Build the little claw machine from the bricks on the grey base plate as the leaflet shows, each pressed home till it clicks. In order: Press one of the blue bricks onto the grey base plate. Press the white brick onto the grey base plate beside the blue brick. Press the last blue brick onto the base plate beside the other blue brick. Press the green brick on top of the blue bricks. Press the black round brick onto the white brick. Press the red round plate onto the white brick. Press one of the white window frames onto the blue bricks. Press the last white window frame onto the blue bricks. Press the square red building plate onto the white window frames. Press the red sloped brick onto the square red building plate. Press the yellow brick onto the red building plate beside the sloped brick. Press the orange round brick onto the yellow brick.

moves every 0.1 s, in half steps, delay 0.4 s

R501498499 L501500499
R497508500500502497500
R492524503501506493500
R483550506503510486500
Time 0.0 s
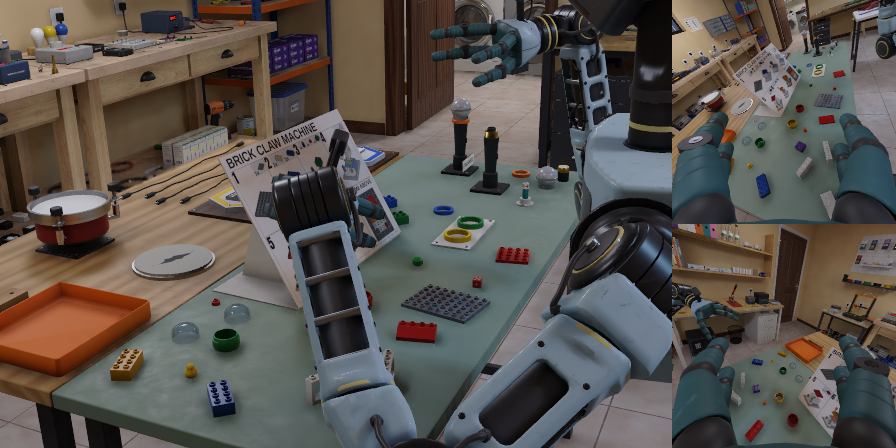C521 R545557583408515465463485592112t519434631i519566631m481566631r481434631e610623594 L492591501503536593594531486112t519566631i519434631m481434631r481566631e513617393

R473572510504514479500 L503498497
R465592513504518470500
R461604515504520467500
R458610515502520466500
R456612516502522466500
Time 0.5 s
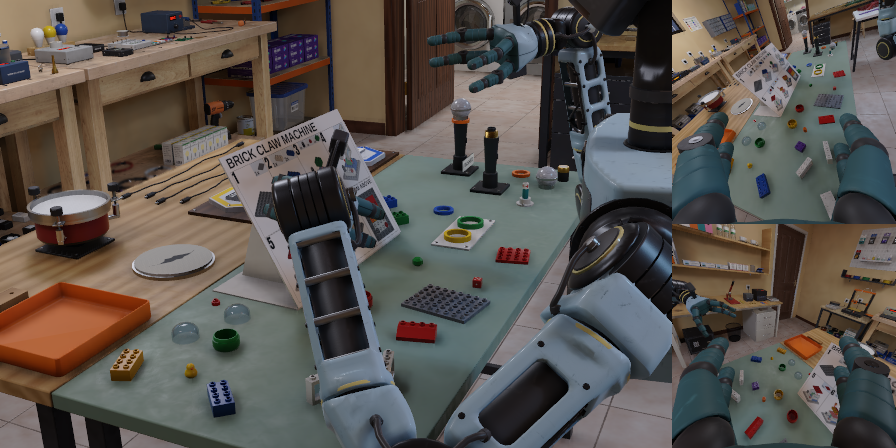C521 R543561584407518468465485592112t519434631i519566631m481566631r481434631e611625593 L492591501503536593594530486112t519566631i519434631m481434631r481566631e513617393

R458612518501522465500
R458612518501522465500
R458612518499522463500
R455612518498522465500
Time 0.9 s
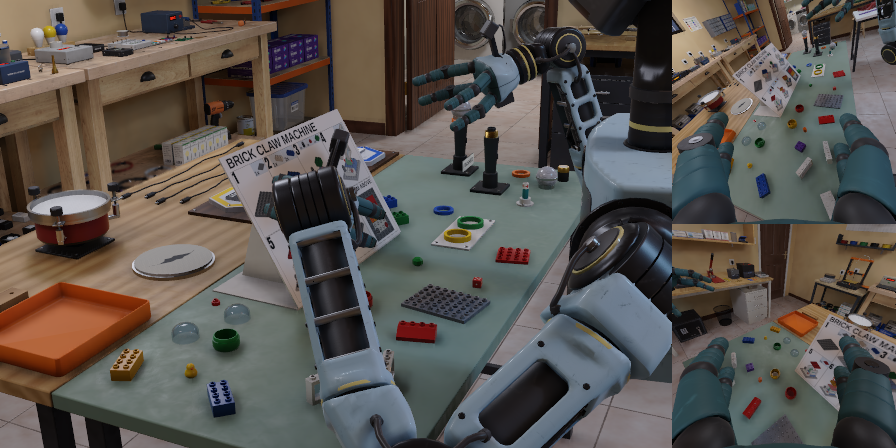C521 R537578587409535478472490596112t519434631i519566631m481566631r481434631e614629588 L492590501503536593594530486112t519566631i519434631m481434631r481566631e513617393

R458610518496522466500
R459604516497522469500
R466590515497518472500
R473570510498514479500
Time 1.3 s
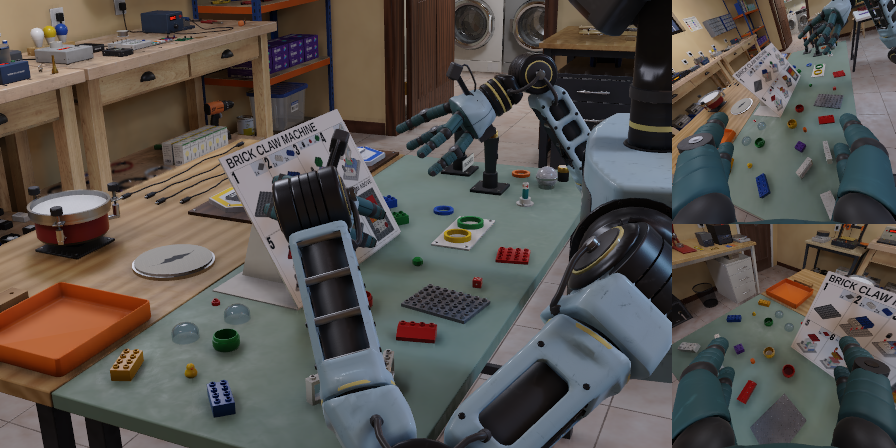C521 R529598591416553488483494598112t519434631i519566631m481566631r481434631e619630586 L492590501503536593594530486112t519566631i519434631m481434631r481566631e513617393

R483546506498510484500
R492522503
hold
hold
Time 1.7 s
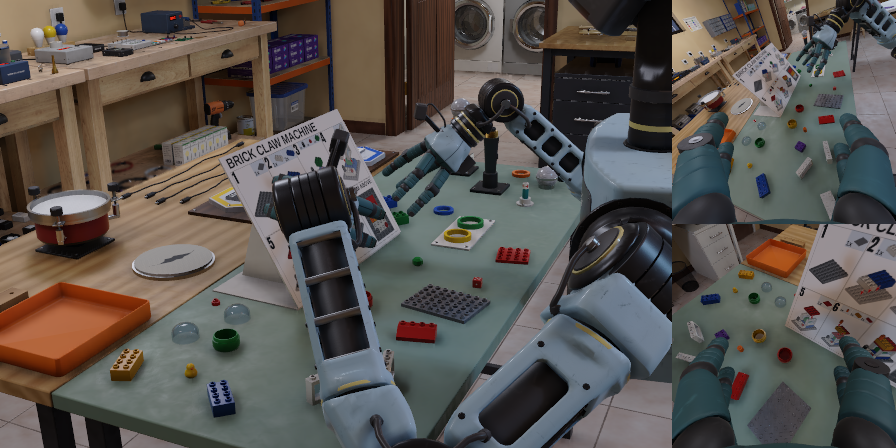C521 R522616594426567496494499600112t519434631i519566631m481566631r481434631e621627587 L492591501503536593594530486112t519566631i519434631m481434631r481566631e513617393

hold
hold
hold
R503498497
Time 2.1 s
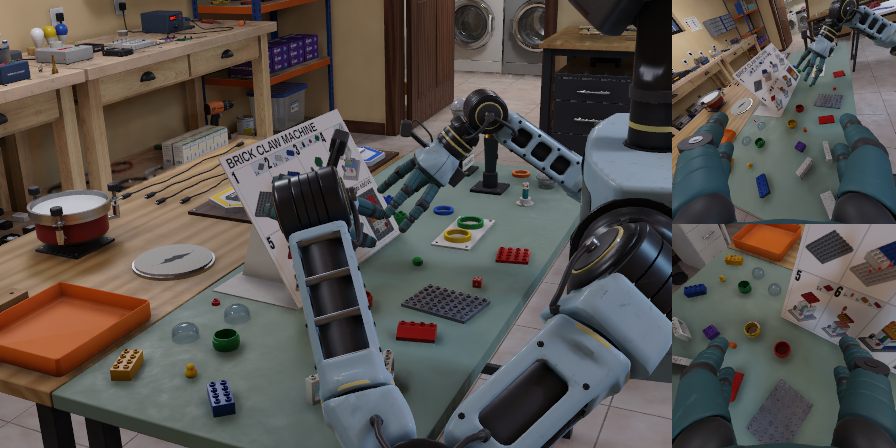C521 R520622595431572499498500600112t519434631i519566631m481566631r481434631e621625589 L492591501503536593594530486112t519566631i519434631m481434631r481566631e513617393

hold
R503496497
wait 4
R501494499e504492501 L501494499
R501480499e504478501 L501480499e500482500
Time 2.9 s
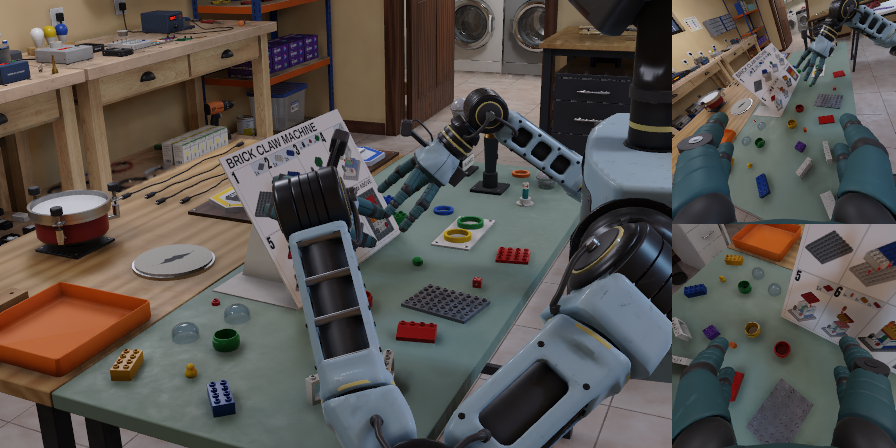C521 R520622595431572499498500600112t519434631i519566631m481566631r481434631e621625589 L492591501503536593594530486112t519566631i519434631m481434631r481566631e513617393

R501462499e501460501 L501462499e499464501
R503444497e500448503 L501444499e497450503
R503434497e497440506 L501434499e494442503
R503434497e497440506 L501436499e496442502
R501440499e497444503 L503442497e499444501
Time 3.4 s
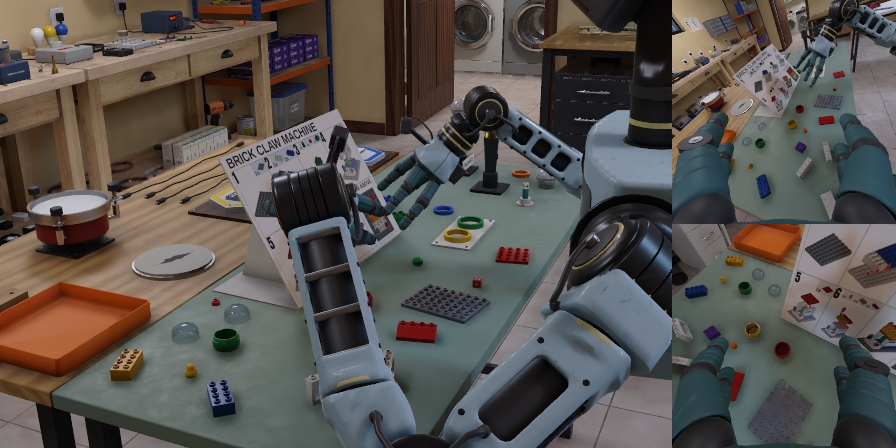C521 R520620595431572499498500600112t519434631i519566631m481566631r481434631e621624590 L492589501503536593594530486112t519566631i519434631m481434631r481566631e513616393

R501450499e501448499 L503452497e503450497
R501466499e504460493 L503466497e507460496
Re506476494 L501482499
hold
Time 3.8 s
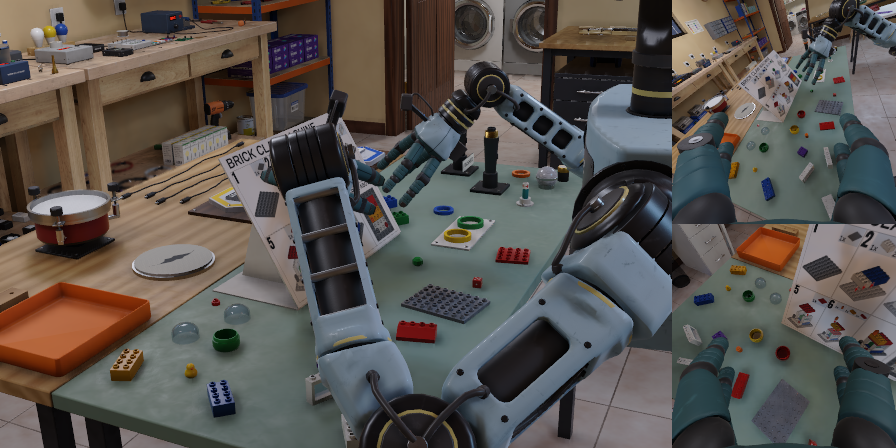C521 R520609595431572499498500600112t519434631i519566631m481566631r481434631e621615590 L492578501503536593594530486112t519566631i519434631m481434631r481566631e512607394

hold
hold
hold
hold
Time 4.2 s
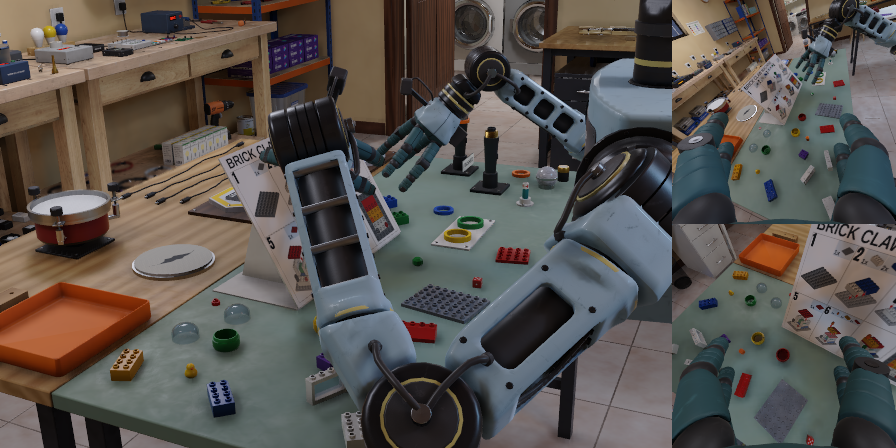C521 R520604595431572499498500600112t519434631i519566631m481566631r481434631e621607590 L492573501503536593594530486112t519566631i519434631m481434631r481566631e513599393

L503482497t500494500i500506500m500506500r500494500
L503464497t500488500i500512500m500512500r500488500
L501436499t500488500i500512500m500512500r500488500
L501416499t500489500i500511500m500511500r500489500
L501402499t500497501i500504501m500504501r500496501
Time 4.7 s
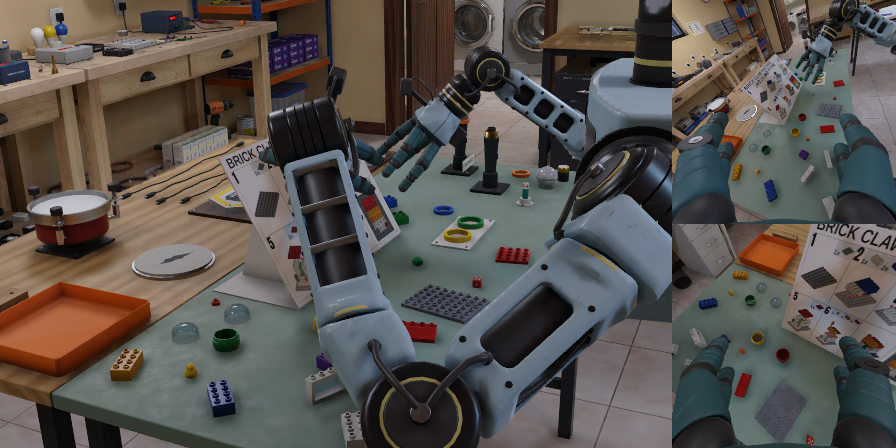C521 R520604595431572499498500600112t519434631i519566631m481566631r481434631e621607589 L492573501503536593594530486112t519566631i519434631m481434631r481566631e513599393

L503402497t500485501i500523501m500523501r500477501
L503416497t500497500i500504500m500504500r500496500
L503436497t500499499
L503462497
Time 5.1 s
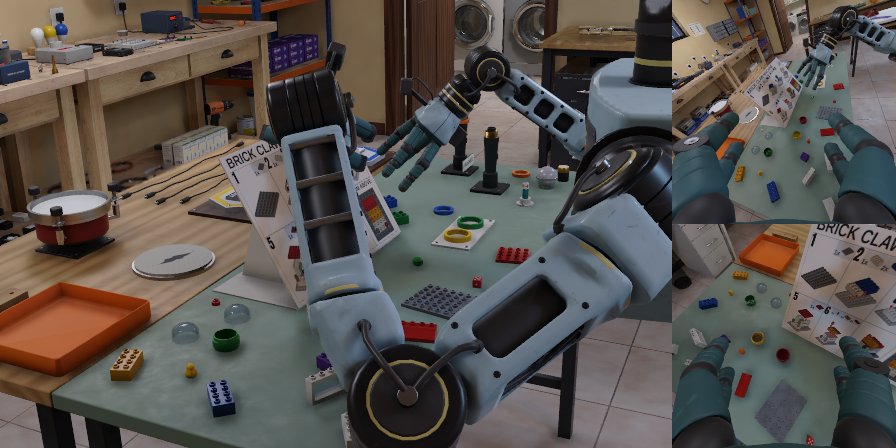C521 R520604595431572499498500600112t519434631i519566631m481566631r481434631e621607590 L492565501503536593594530486090t519553631i519446631m481446631r481554631e509595396

Li500497499m500497499r500503499
hold
hold
hold
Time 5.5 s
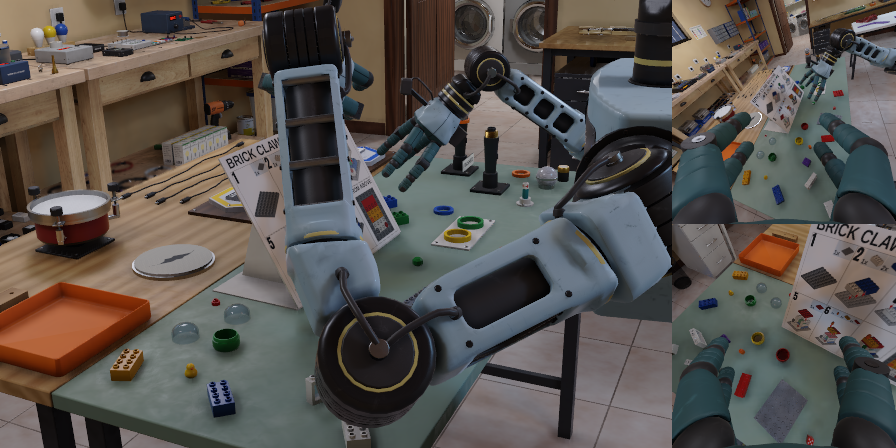C521 R520604595431572499498500600112t519434631i519566631m481566631r481434631e621607589 L492550501503536593594530485074t519546632i519456632m481456632r481544632e504587401

hold
hold
L503498497
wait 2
L500502500500498497500
L487512507497494489500
L467534526491486472500e492506526
L440566548483472451500e488510541
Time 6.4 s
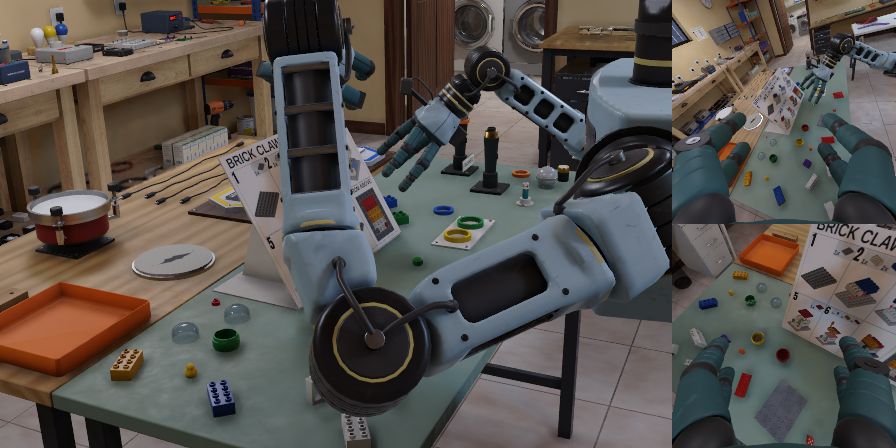C521 R520604595431572499498500600112t519434631i519566631m481566631r481434631e621607589 L492548501503536593594530486079t519548631i519453631m481453631r481547631e503586401

L419608572473458430500e486514561
L406654590461442413500e485516577
L404702600450424405500e486516592
L411742598440408406500
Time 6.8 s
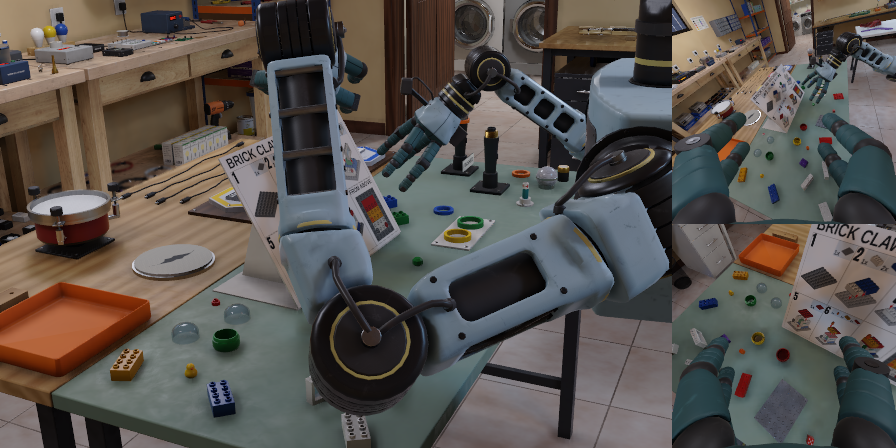C521 R520604595431572499498500600112t519434631i519566631m481566631r481434631e621607590 L489551504502539592597521489079t519548631i519453631m481453631r481547631e503586403

L427768582430392417500
L442778555425382436500
L451766522426374462500
L453732491430374489500e518502614
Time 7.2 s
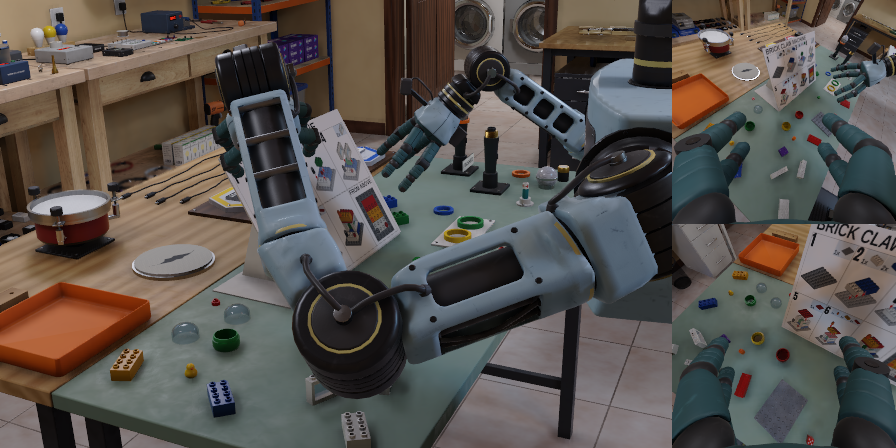C521 R520604595431572499498500600112t519434631i519566631m481566631r481434631e621607590 L473578519497559580593473523079t519548631i519453631m481453631r481547631e500589415

L451686467439380514500e523498603
L448634453451394534500e525494593
L448584450463412545500e527496579
L454544456474432547500e525496563
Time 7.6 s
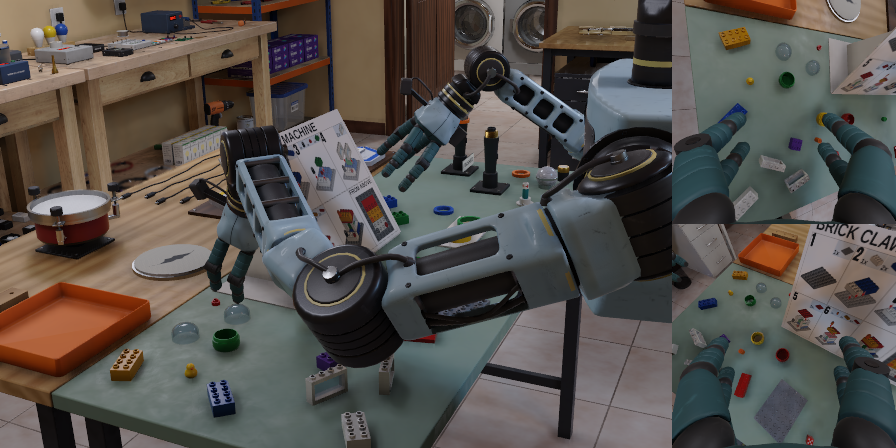C521 R520604595431572499498500600112t519434631i519566631m481566631r481434631e621607590 L462625528483590541543469585079t519548631i519453631m481453631r481547631e500591434

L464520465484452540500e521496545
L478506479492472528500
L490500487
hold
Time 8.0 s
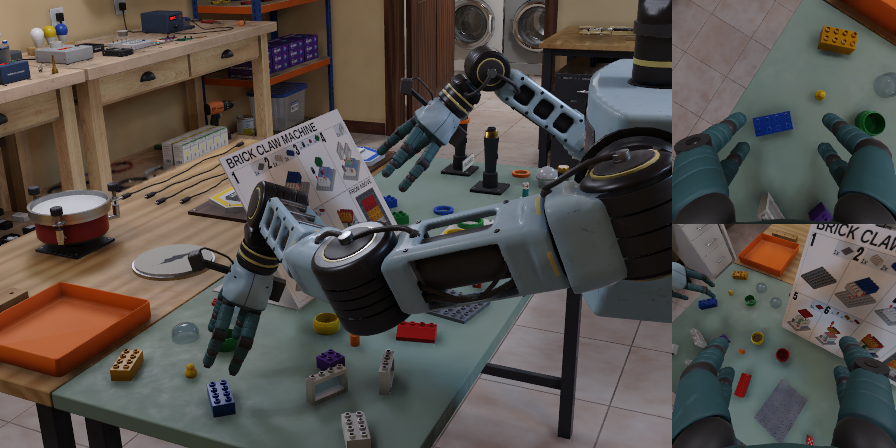C521 R520604595431572499498500600112t519434631i519566631m481566631r481434631e621607590 L453648520457590497488498599079t519548631i519453631m481453631r481547631e504591449

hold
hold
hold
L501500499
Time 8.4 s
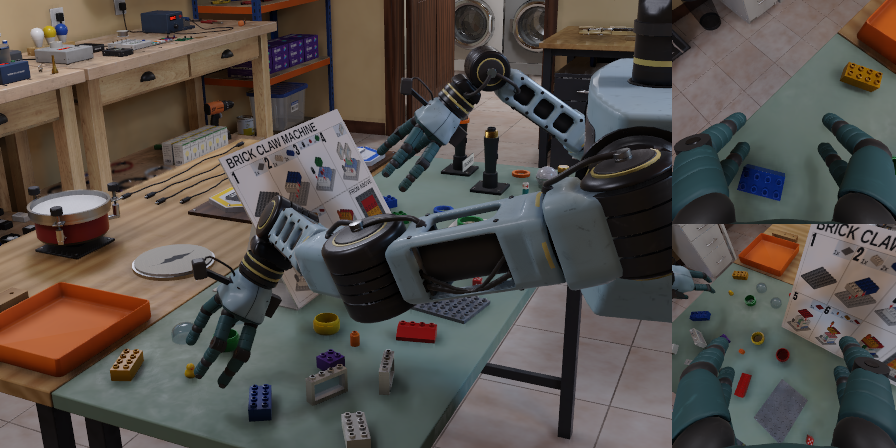C521 R520604595431572499498500600112t519434631i519566631m481566631r481434631e621607590 L449649517445582484472500596079t519548631i519453631m481453631r481547631e507590455

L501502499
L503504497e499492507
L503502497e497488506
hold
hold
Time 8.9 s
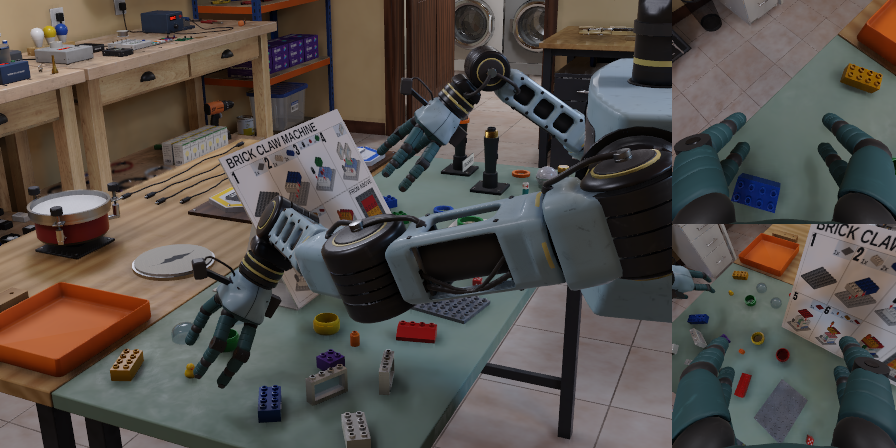C521 R520604595431572499498500600112t519434631i519566631m481566631r481434631e621607590 L449649517445582484472500596079t519548631i519453631m481453631r481547631e507590455

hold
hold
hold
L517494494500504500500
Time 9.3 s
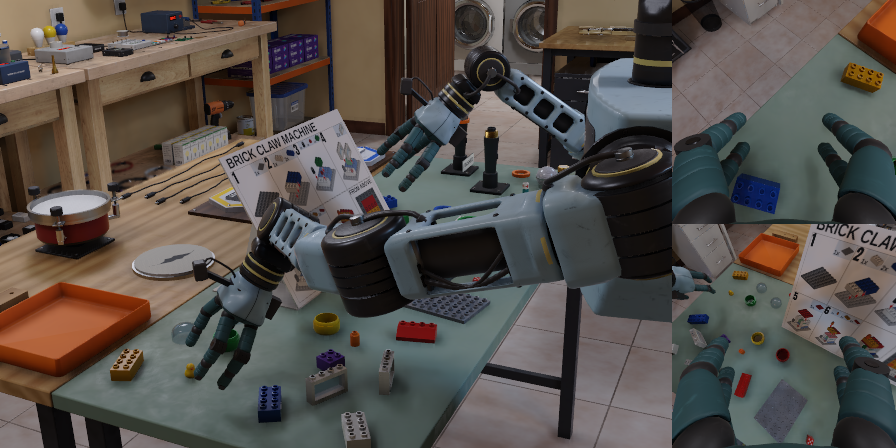C521 R520604595431572499498500600112t519434631i519566631m481566631r481434631e621607590 L449650517445582484472500596079t519548631i519453631m481453631r481547631e506589455

L532490489500510500500
L553484485500518500500
L566482480500524500500
L572486480500526500500
L565492482499524499500
L552504486499520499500
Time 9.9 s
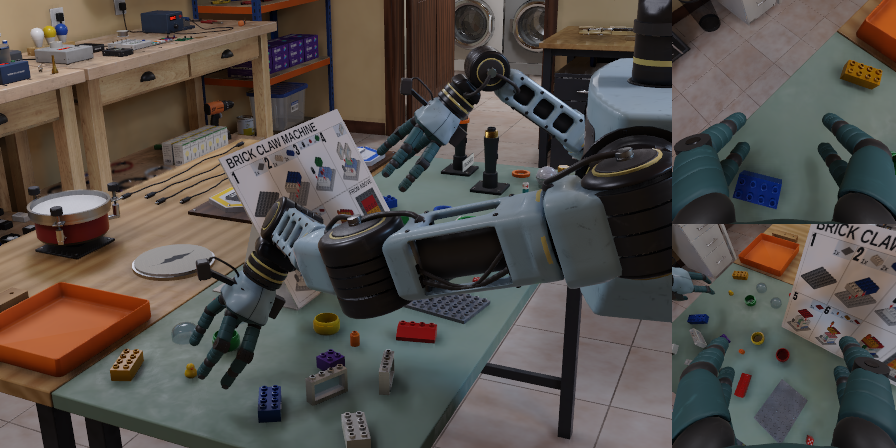C521 R520604595431572499498500600112t519434631i519566631m481566631r481434631e621607590 L451649516445582485474500597079t519548631i519453631m481453631r481547631e505589453

L538514489499514499500
L523516494499510499500
L510512496
L504508496
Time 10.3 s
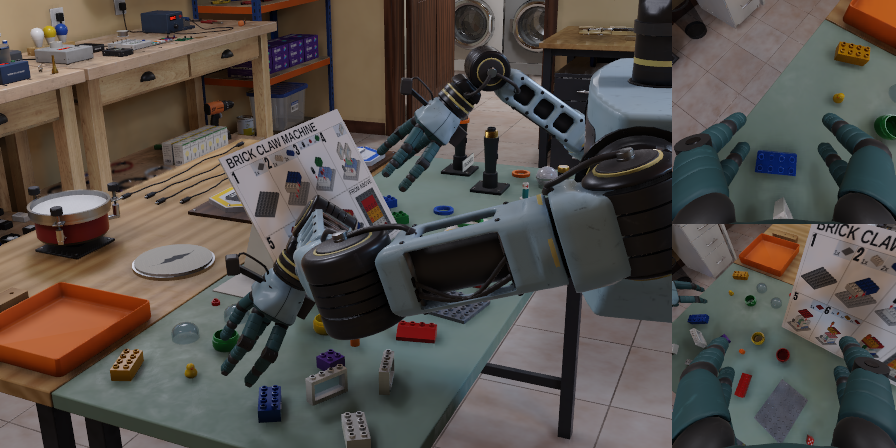C521 R520604595431572499498500600112t519434631i519566631m481566631r481434631e621607590 L461647514443582494488499599079t519548631i519453631m481453631r481547631e501589442

L503504497500500500500
hold
hold
hold
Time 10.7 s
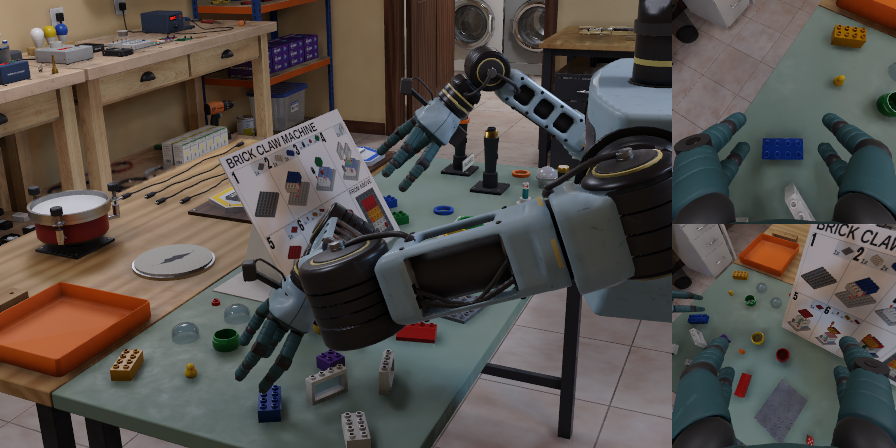C521 R520604595431572499498500600112t519434631i519566631m481566631r481434631e621607590 L466649513443582497495500600079t519548631i519453631m481453631r481547631e501590439

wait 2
L500514497
L501528499
L503544497
L503548497
L503548497
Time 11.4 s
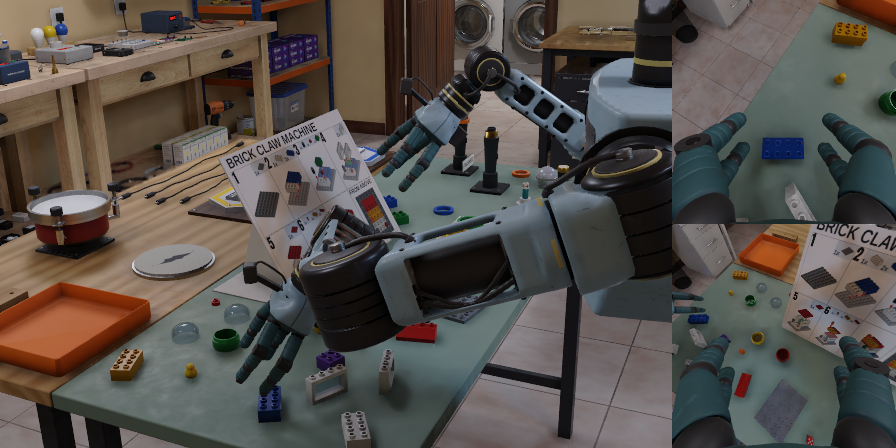C521 R520604595431572499498500600112t519434631i519566631m481566631r481434631e621607590 L466650513443582497495500600079t519548631i519453631m481453631r481547631e501590439

L501540499503500500500
L501526499
hold
L503502497500500500500
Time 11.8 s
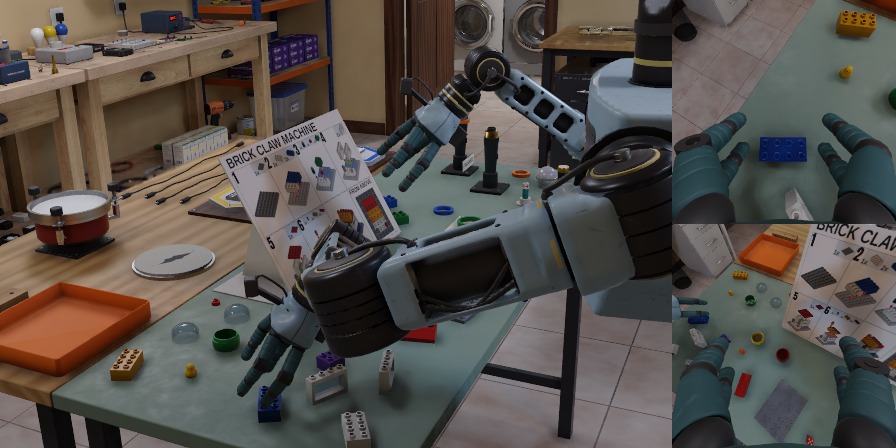C521 R520604595431572499498500600112t519434631i519566631m481566631r481434631e621607590 L466656513443582497495501600079t519548631i519453631m481453631r481547631e502593440

Lt500495500i500506500m500505500r500494500
Lt500489500i500512500m500512500r500488500
Lt500489500
Lt500498500i500503500m500503500r500497500
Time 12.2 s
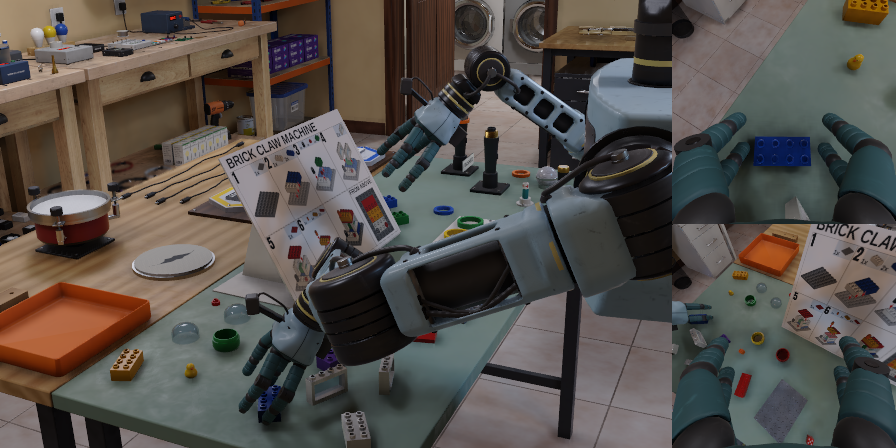C521 R520604595431572499498500600112t519434631i519566631m481566631r481434631e621607590 L466661513443582497495500600079t519548631i519453631m481453631r481547631e504595441

Lt500494499i500510499m500510499r500489499
Lt500489498i500518497m500519497r500481497
Lt500485497i500523495m500525495r500475495
Lt500490499i500516497m500523496r500477496
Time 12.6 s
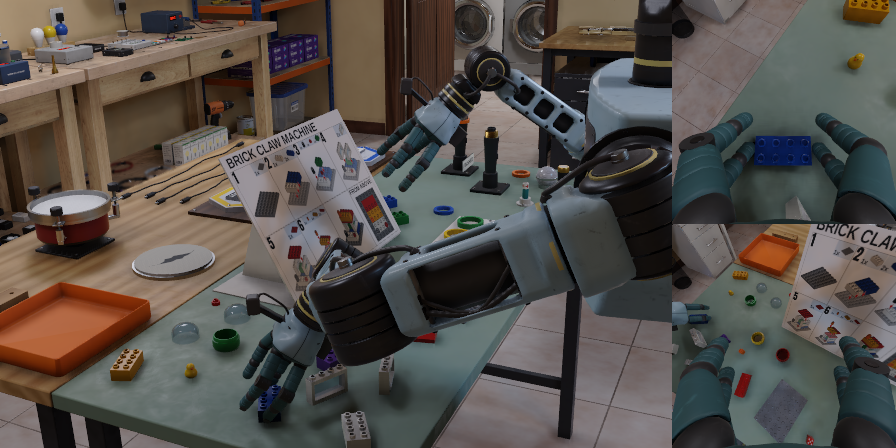C521 R520604595431572499498500600112t519434631i519566631m481566631r481434631e621607590 L466661513443582497495500600061t519539631i519461631m481461631r481539631e504595441

Lt500506502i500489502m500503500r500497500
Lt500510502m500504500
Lm500505500r500496500
Lm500506500r500495500
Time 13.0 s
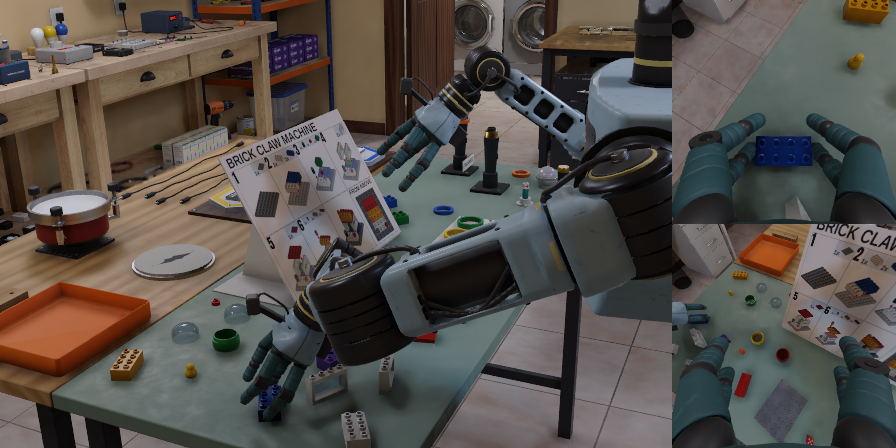C521 R520604595431572499498500600112t519434631i519566631m481566631r481434631e621607590 L466661513443582497495500600035t519528630i519477629m481463631r481537631e504595441

Li500497500m500507500r500494500
Lr500493500
Lm500508499r500492499
L500490497
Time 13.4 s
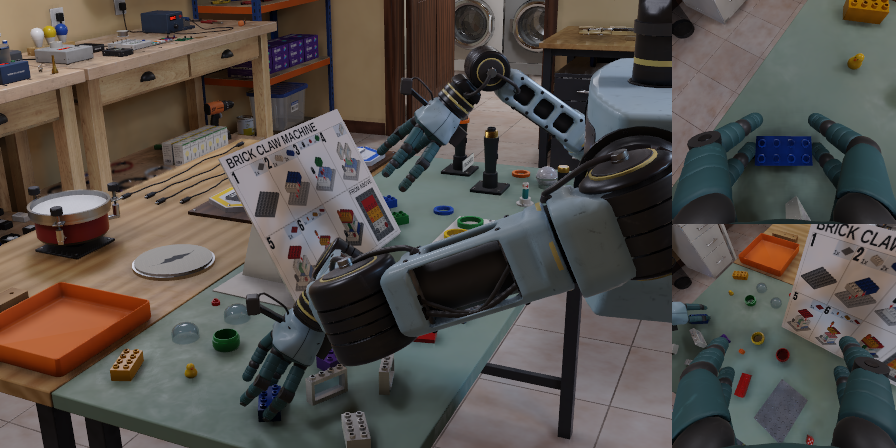C521 R520604595431572499498500600112t519434631i519566631m481566631r481434631e621607590 L466661513443582497495500600049t519534631i519469631m481462631r481538631e504595441

L500472497m500509499r500491499
L500444497t500498500i500503500m500504500r500496500
L501416499t500493499i500511499m500511499r500489499
L501394499t500487498i500519496m500520497r500480497
L501380499t500486497i500522494m500526495r500474495
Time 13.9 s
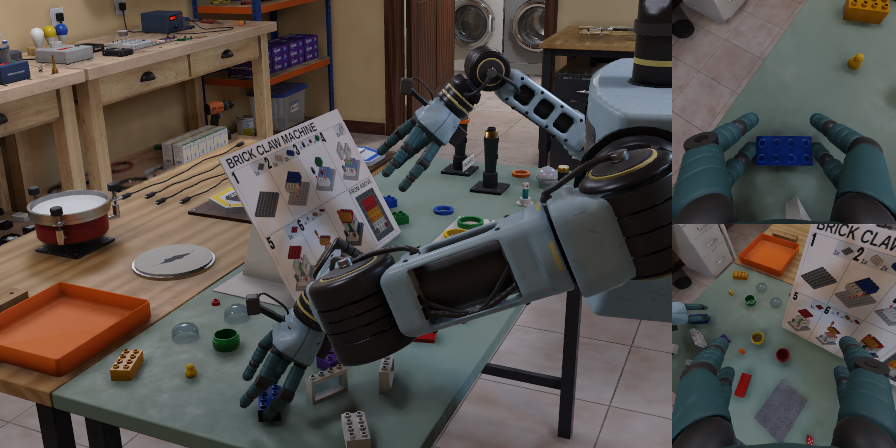C521 R520604595431572499498500600112t519434631i519566631m481566631r481434631e621607590 L466661513443582497495500600052t519535631i519466631m481462631r481538631e504595441

L501374499
L501376499t500507502i500488503m500507500r500492500
L500390497m500509500r500491500
L500412497m500510499r500489499
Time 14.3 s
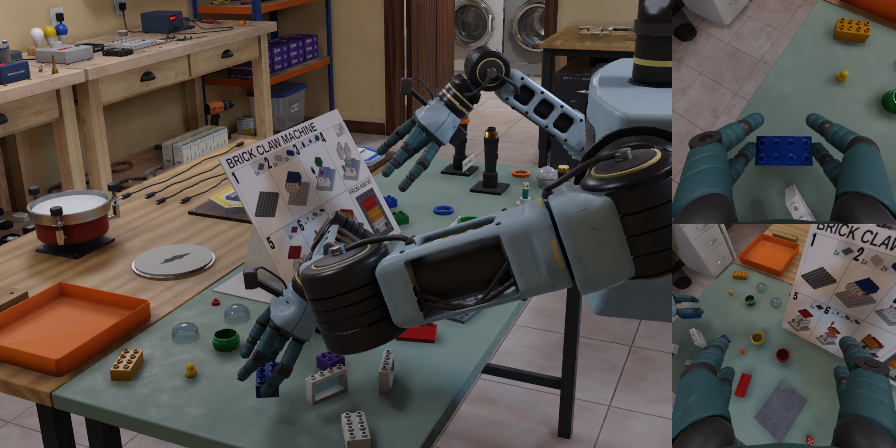C521 R520604595431572499498500600112t519434631i519566631m481566631r481434631e621607590 L466649513443582497495500600037t519528630i519475630m481463631r481538631e501590439

L501440499m500512499r500487499
Lm500514498r500486498
L503488497m500515498r500485498
Lm500517498r500483498
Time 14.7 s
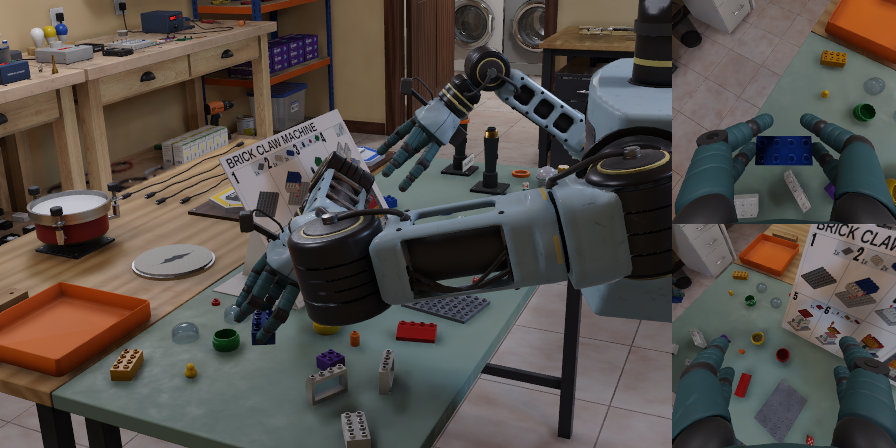C521 R520604595431572499498500600112t519434631i519566631m481566631r481434631e621607590 L466629513443582497495500600033t519527630i519477630m481462632r481538632e498581437

Lm500518498r500482498
Lm500519497r500481497
Lm500521497r500479497
Lm500522496r500478496 B499497501
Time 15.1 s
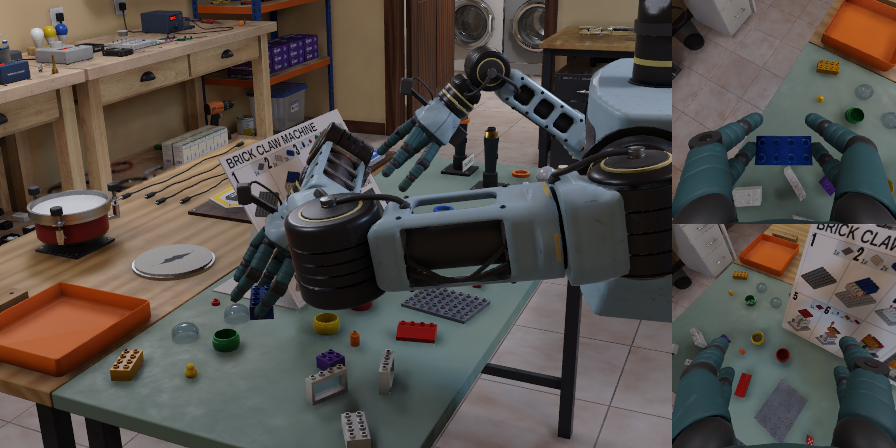C521 R520604595431572499498500600112t519434631i519566631m481566631r481434631e621607590 L466621513443582497495500600043t519530631i519470631m481463632r481537632e498578438

Lm500523496r500477496 B497491503
Lm500524495r500476495 B495483506
Lm500526495r500474495 B493476509
Lm500527494r500473494 B491470511
Lm500528494r500472494 B489465513
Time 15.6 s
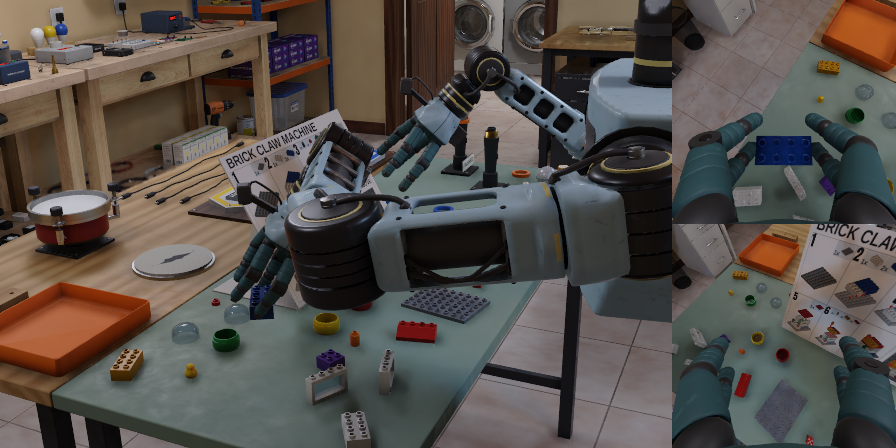C521 R520604595431572499498500600112t519434631i519566631m481566631r481434631e622607590 L466622513443582497495500600043t519530631i519470631m481463632r481537632e498578438

Lm500529493r500471493 B487459515
Lm500530493r500470493 B486454517
Lm500532492r500469492 B485449519
Lm500533492r500467492 B484445520
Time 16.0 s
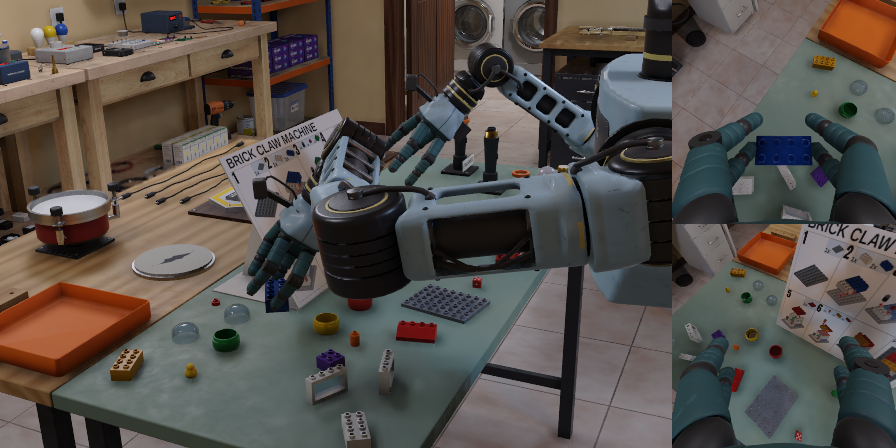C521 R523604603431572497495500600112t519434631i519566631m481566631r481434631e624607598 L472621519443582495492500600043t519530631i519470631m481463632r481537632e504578444

Lm500534491r500466491 B482441521
Lm500535490r500465490 B482439522
Lm500536490r500464490 B481437524
Lm500537489r500463489 B481435524
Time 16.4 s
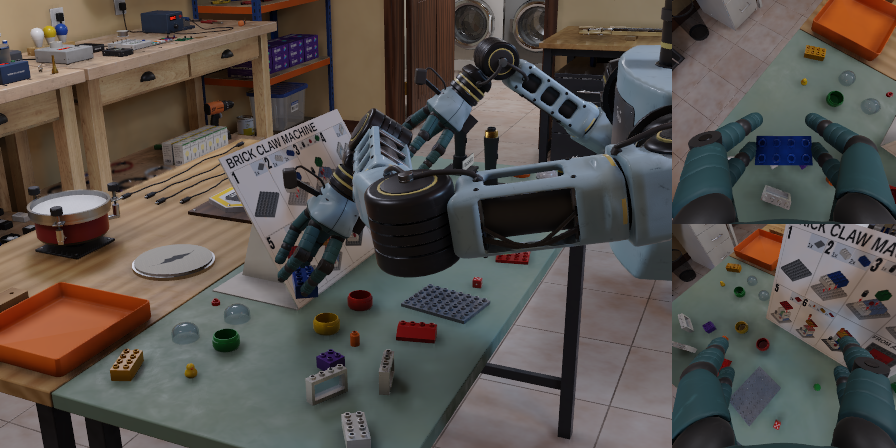C521 R528604616431572493490500600112t519434631i519566631m481566631r481434631e629607616 L482621529443582492487500599043t519530631i519470631m481463632r481537632e517578456

Lm500538488r500462488 B480434524
Lm500539488r500461488 B481435524
Lm500540487r500460487 B481436524
Lm500541486r500459486 B481437523
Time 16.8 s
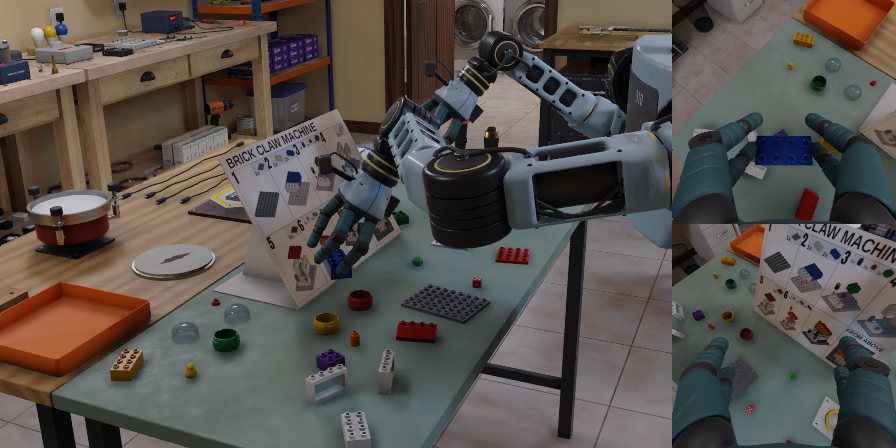C521 R534604634432572488483500599112t519434631i519566631m481566631r481434631e635607641 L493621545444582489480500598043t519530631i519470631m481463632r481537632e533578473

Lm500542485r500458485 B482439522
Lr500457485 B483442521
Lm500543485 B484446520
Lm500544484r500456484 B485450518
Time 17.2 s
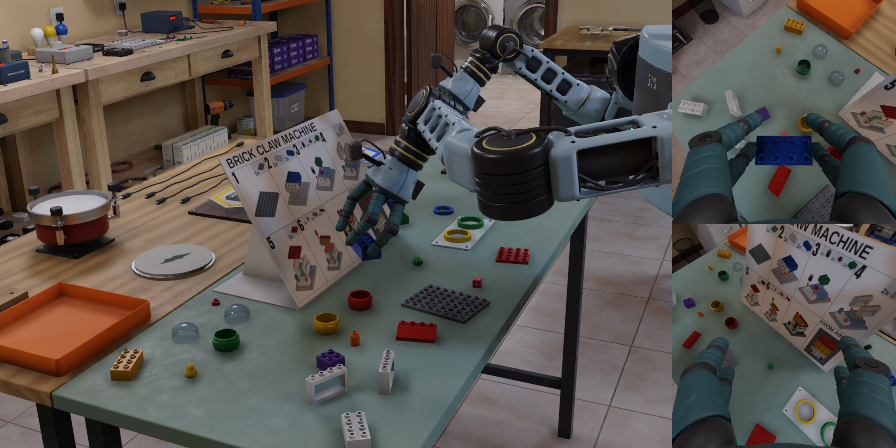C521 R539604654433572484476500597112t519434631i519566631m481566631r481434631e638607667 L505621562445582485473500596043t519530631i519470631m481464632r481537632e550578493

Lr500455484 B486455516
Lm500545484 B488461515
B490467513
B492472510
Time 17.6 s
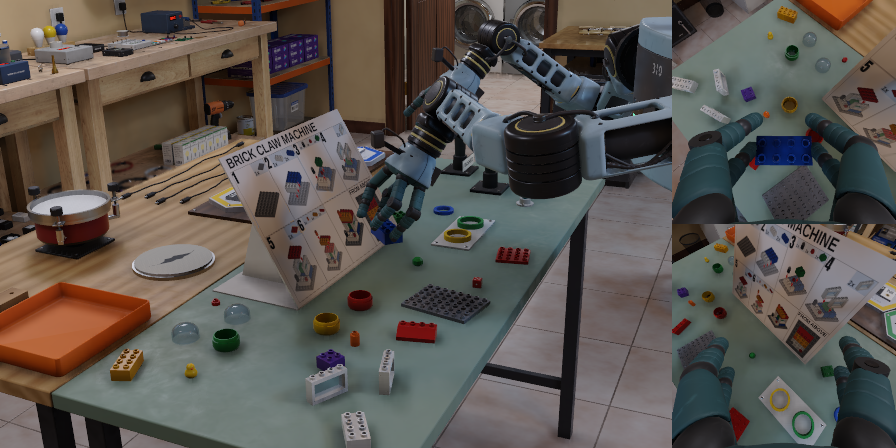C521 R542604671434572479471500596112t519434631i519566631m481566631r481434631e640607692 L513621577446582481467500594043t519530631i519470631m481464632r481537632e563578511

B493478508
B495485505
B498493503
hold
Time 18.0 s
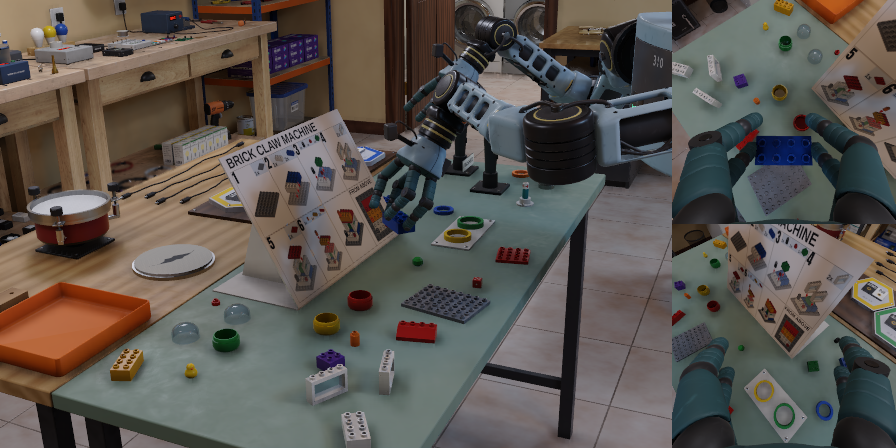C521 R543604683435572477467500594112t519434631i519566631m481566631r481434631e641607708 L519621587447582479463500593043t519530631i519470631m481464632r481536632e572578525

hold
hold
hold
hold
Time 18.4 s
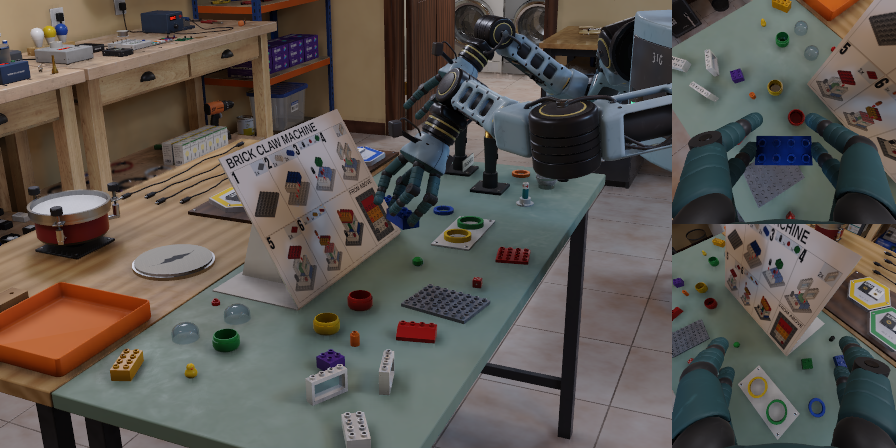C521 R544604687435572476465500594112t519434631i519566631m481566631r481434631e641607715 L520621591447582478462500592043t519530631i519470631m481464632r481536632e575578530

hold
hold
hold
L503480497500508500500
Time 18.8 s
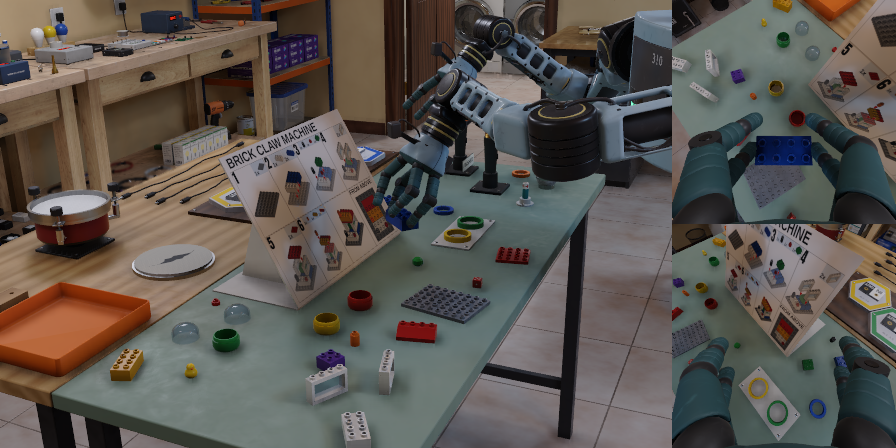C521 R543604686435572476465500594112t519434631i519566631m481566631r481434631e641607715 L520621591447582478462500593043t519530631i519470631m481464632r481536632e575578530

L504460498500516500500
L510440498500526500500
L516434498500534500500
L523448500500542500500
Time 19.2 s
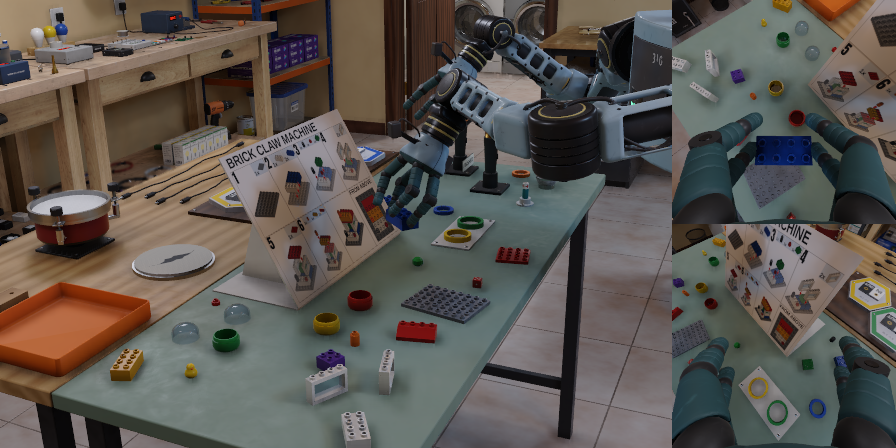C521 R543604686435572476465500594112t519434631i519566631m481566631r481434631e641607715 L520621591447582478462500593043t519530631i519470631m481464632r481536632e575578530

L530472501500546500500
L537504502500548500500
L541530503500548500500
L547558506500546500500
